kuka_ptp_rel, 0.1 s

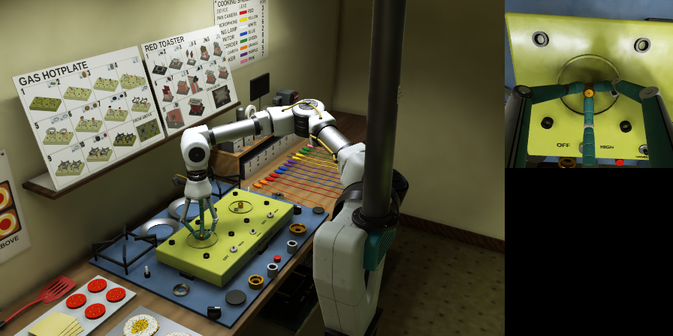R joints 106 42 -108 89 -80 82 -18, 562 -165 87, -1 0 -100, -45 -89 0, 14, tips 0 -13 199, 12 7 200, -11 6 200. Torso joints 340. Base. Camera -216 776 914, 48 -76 -44, -85 -53 -1

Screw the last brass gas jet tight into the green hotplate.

PTP_REL {A1 0.22, A2 -0.01, A3 -0.35, A4 0.16, A5 0.14, A6 -0.25, A7 12.07}
GRIP(0.5)
